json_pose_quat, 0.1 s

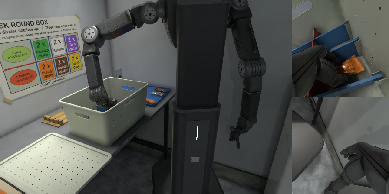R -40 -269 573, -21 0 -98, 98 0 -21, 81, tips 13 -10 103, 18 89 104, 3 90 105, -11 90 102, -24 88 86. L -45 406 768, -20 -16 -97, -93 35 13, 9, tips 13 -24 104, 13 -54 106, 6 -37 61, -9 -34 54, -18 -33 49. Base. Camera -981 261 1317, 91 -1 -41, -3 -100 -3
{"right": {"position": [-0.040, -0.269, 0.573], "rotation": [0.074, -0.704, -0.703, 0.073], "gripper": 0.081, "thumb": [0.013, -0.010, 0.103], "index": [0.018, 0.089, 0.104], "middle": [0.003, 0.090, 0.105], "ring": [-0.011, 0.090, 0.102], "little": [-0.024, 0.088, 0.086]}, "left": {"position": [-0.045, 0.406, 0.768], "rotation": [0.127, 0.572, -0.810, 0.007], "gripper": 0.009, "thumb": [0.013, -0.024, 0.104], "index": [0.013, -0.054, 0.106], "middle": [0.006, -0.037, 0.061], "ring": [-0.009, -0.034, 0.054], "little": [-0.018, -0.033, 0.049]}, "base": [0.000, 0.000, 0.000]}

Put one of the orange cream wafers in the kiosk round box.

{"right": {"position": [-0.040, -0.269, 0.572]}, "left": {"position": [-0.046, 0.406, 0.763], "rotation": [0.126, 0.572, -0.810, 0.004], "gripper": 0.017, "thumb": [0.013, -0.018, 0.104], "index": [0.013, -0.061, 0.106], "middle": [0.005, -0.037, 0.062], "little": [-0.018, -0.033, 0.050]}}
